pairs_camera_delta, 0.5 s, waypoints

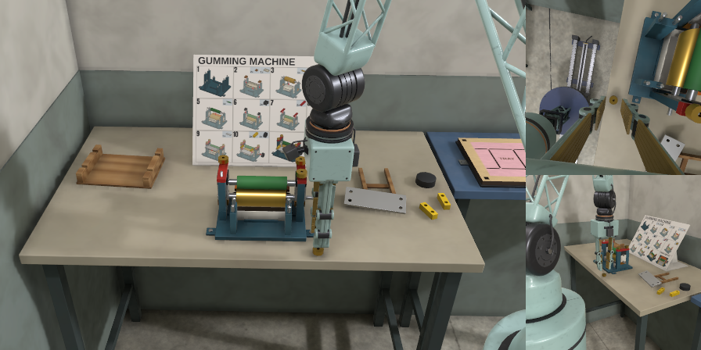R 123 118 1172, -1 84 55, -3 -55 84, 39. Base. Camera 1627, 1 -84 -55

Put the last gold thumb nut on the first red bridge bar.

position x=-1 y=-1 z=+1 rotation rx=+0.3 ry=-24.5 rz=-16.4 | base forward=+0 left=+0 turn_left=+0.0
